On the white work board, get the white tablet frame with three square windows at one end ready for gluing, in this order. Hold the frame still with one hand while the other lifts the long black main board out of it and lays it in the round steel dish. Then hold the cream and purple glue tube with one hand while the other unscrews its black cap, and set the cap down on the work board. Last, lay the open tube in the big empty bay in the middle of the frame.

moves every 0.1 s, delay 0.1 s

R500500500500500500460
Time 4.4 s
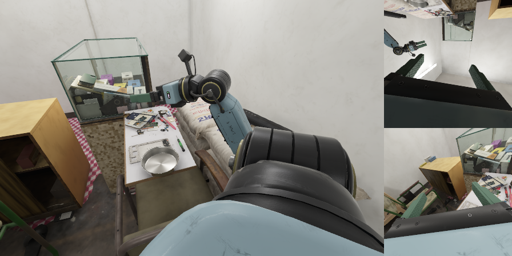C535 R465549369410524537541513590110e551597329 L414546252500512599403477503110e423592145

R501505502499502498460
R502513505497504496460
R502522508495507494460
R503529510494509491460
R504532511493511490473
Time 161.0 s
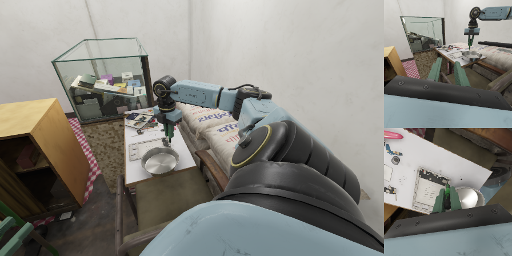C535 R476607393500600500568500426012e543554359 L410589295518500598595526483030e448612188

R500500500500554500500
R500500500499550500500
R500500500499531500500
R500500500500511499500
hold
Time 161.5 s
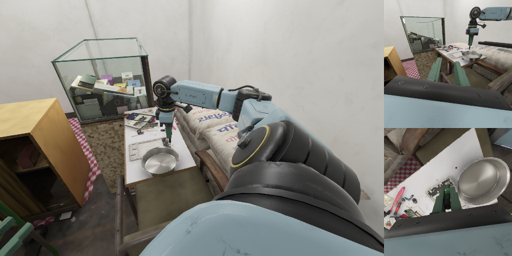C535 R477607393500600500495500400012e543555359 L410589295518500598595526483030e448612188

R500500500500500500500
hold
hold
hold
R500503500
R500505500
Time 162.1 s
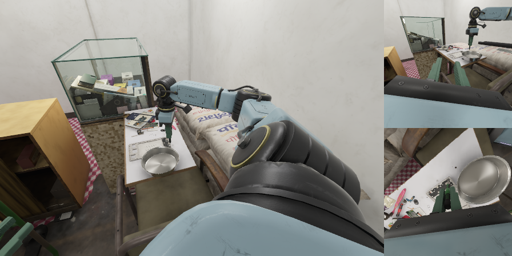C535 R477608393500600500495500400012e543555359 L410589295518500598595526483030e448612188

hold
R500500500
hold
R500500500
hold
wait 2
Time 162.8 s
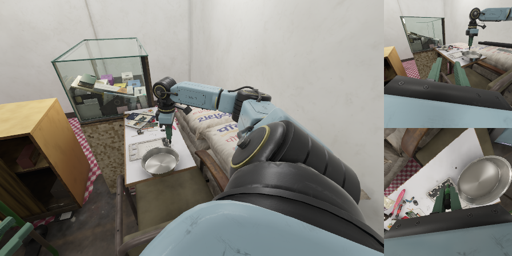C535 R477609393500600500495500400012e543555359 L410589295518500598595526483030e448612188

hold
R500501500
hold
R500501500
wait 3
R500501500
hold
R500501500
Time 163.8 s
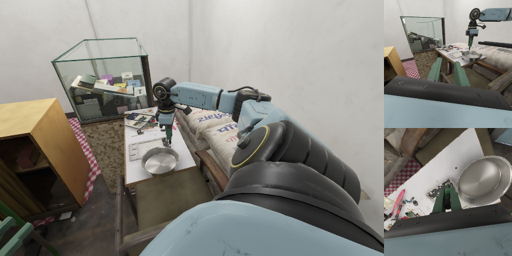C535 R477609393500600500495500400012e543556359 L410589295518500598595526483030e448612188

hold
hold
hold
R499498500
hold
R500500500
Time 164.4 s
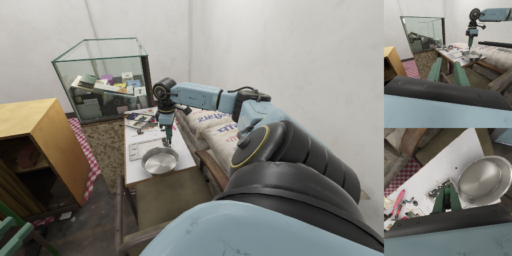C535 R476609393500600500495500400012e543556359 L410589295518500598595526483030e448612188

hold
R500501500
hold
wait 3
R500498499
hold
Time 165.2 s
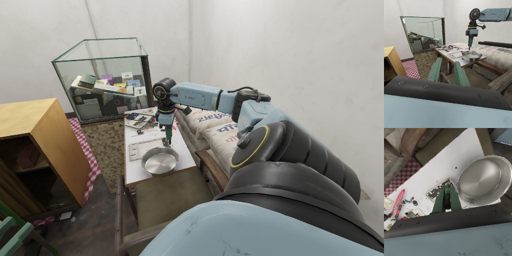C535 R476609393500600500495500400012e543556359 L410589295518500598595526483030e448612188

R501500500
R501502501
hold
hold
hold
R499501499500490500500
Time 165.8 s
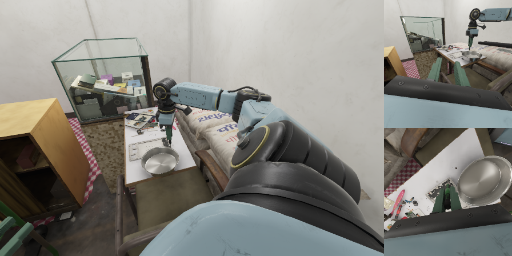C535 R477609393500600500495500400012e543555359 L410589295518500598595526483030e448612188

R499501499500471500500
R500501500500458500500
R500502500500453501500
R500502500500453501500
R500502500500453500500
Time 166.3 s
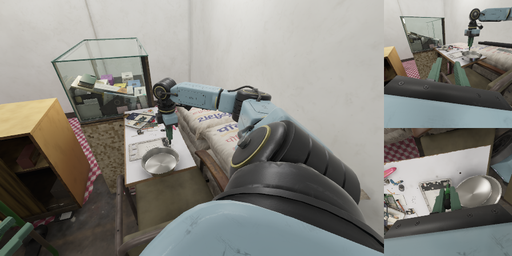C535 R477609393499600500556500417012e543555359 L410589295518500598595526483030e448612188

R500501500500453500500
R500501500500453500500
R500501500500453501500
R500501500500453501500
R500501499500453500500
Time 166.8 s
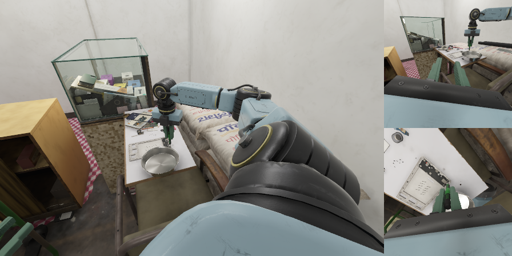C535 R477609393499600500600500491012e543554359 L410589295518500598595526483030e448612188

R500501499500453500500
R500501500500453500500
R500502500500453500500
R500501500500453500500
R500502500500453501500
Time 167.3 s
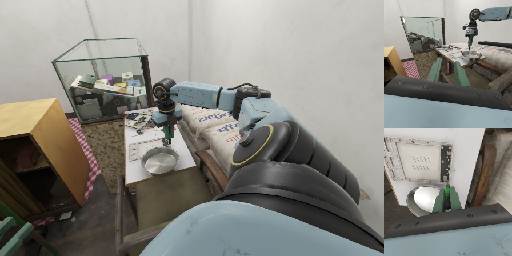C535 R477609393500600500563500578012e543553359 L410589295518500598595526483030e448612188

R500502500500453501500
R500502500500453500500
R500502500500453500500
R500502500500453500500
R500502500500453500500
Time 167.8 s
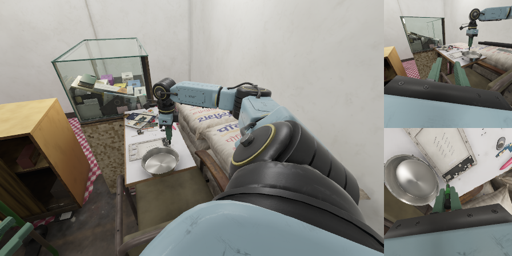C535 R477609393500600500487500599012e543552359 L410589295518500598595526483030e448612188

R500502500500453500500
R501503500500453500500
R501503500500453500500
R501503500500453500500
R501503500500453500500
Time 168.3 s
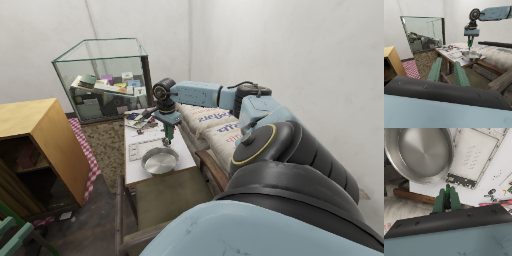C534 R476609393500600500411500545012e543552360 L410589295518500598595526483030e448612188

R501503500500453499500
R500503500500453499500
R501503500500453500500
R501503500500454500500
R501503500501453500500
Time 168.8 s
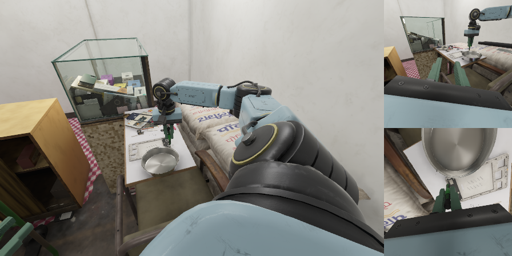C534 R476609393499600500406499467012e544551360 L410589295518500598595526483030e448612188

R501502501501453499500
R501502501500460499500
R500503501500479500500
R501503500500494500500
hold
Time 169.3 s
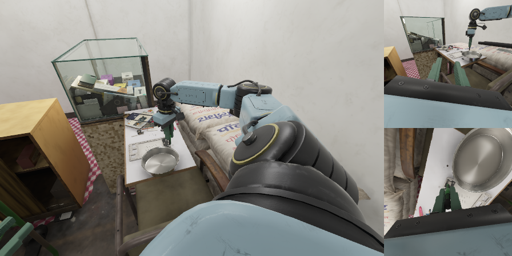C534 R476609393500600500444500417012e544551360 L410589295518499598595526483030e448612188

hold
R500496500
R500492501
R500493501
R500498500500504500500
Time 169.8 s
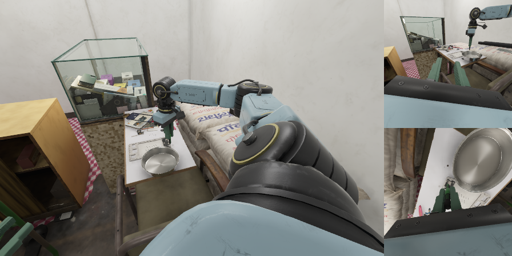C535 R477607393500600500444500417012e544550360 L410589295518500598595526483030e448612188

R500500500500523500500
R500500500500543500500
R500500500500552499500
R500500500500554499500
R500500500500554500500
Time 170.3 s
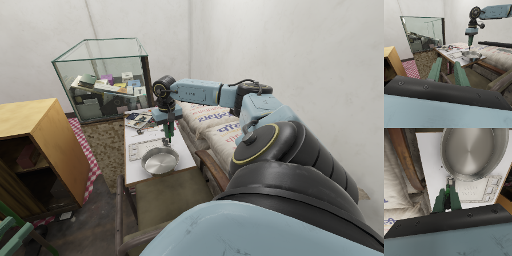C535 R477607392501600500405501467012e543551360 L410589295518500598595526483030e448612188

R500500500500554500500
R500499500500554500500
R500500500500554500500
R501500500500554500500
R500500500500554500500
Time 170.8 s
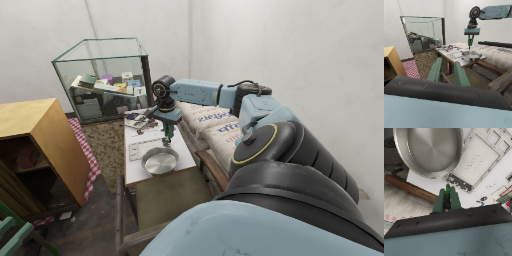C535 R477607393501600500423500564012e543551360 L410589295518500598595526483030e448612188

R500500500500554500500
R500500500500554500500
R500500500500554500500
R500500500499555500500
R500500500499554500500
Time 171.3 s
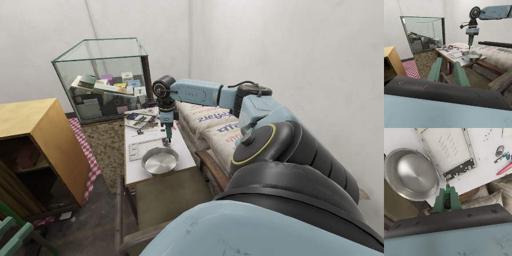C535 R477607393500600500515500599012e543552359 L410589295518500598595526483030e448612188

R500500500500554500500
R500500500500554499500
R500500500500554499500
R499500500500554500500
R500500500500554500500
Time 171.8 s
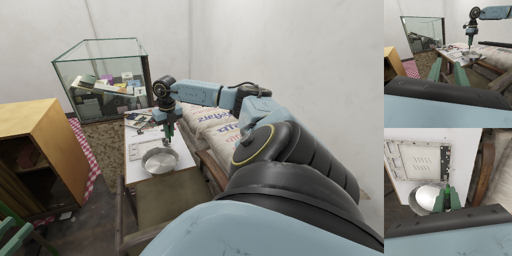C535 R477607393500600500592500539012e544552359 L410589295518500598595526483030e448612188

R500500500500554500500
R500500500499554500500
R500500500499554500500
R500500500500555499500
R500500500500554499500
